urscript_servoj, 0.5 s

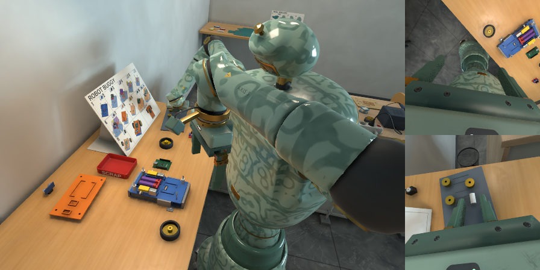R joints 52 107 -96 114 -162 87 -55, 141 -671 37, -32 -63 -71, -89 45 0, 30. L joints 142 33 -98 121 162 -104 117, 333 102 350, 0 0 -100, 0 -100 0, 110. Torso joints 294. Base. Camera 526 478 728, -35 -74 -57, -93 37 9
servoj([0.8994, 1.8590, -1.6734, 1.9917, -2.8295, 1.5242, -0.9645]) # right
rq_move(186) # right
servoj([2.4802, 0.5759, -1.7092, 2.1172, 2.8221, -1.8151, 2.0418]) # left
rq_move(0) # left
set_torso([0.294])
set_base([0.000, 0.000, 0.0000])

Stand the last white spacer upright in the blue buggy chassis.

servoj([0.8950, 1.8441, -1.7032, 1.9406, -2.8162, 1.4620, -0.9421]) # right
